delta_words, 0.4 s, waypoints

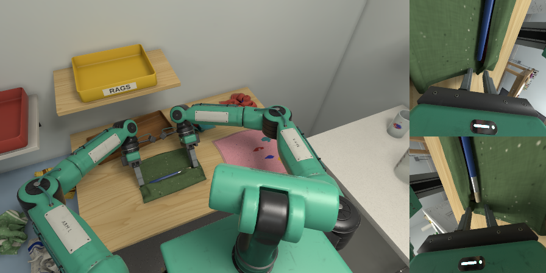R -39 894 657, 25 75 -62, -29 66 69, 30. L -243 894 571, 26 74 -62, 29 -67 -68, 25. Base. Camera 921, 0 74 67, 100 -1 0

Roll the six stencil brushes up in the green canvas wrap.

R right 6 down 2 near 16 tipright 1 open 1 L right 7 down 1 near 15 open 5 B500500500
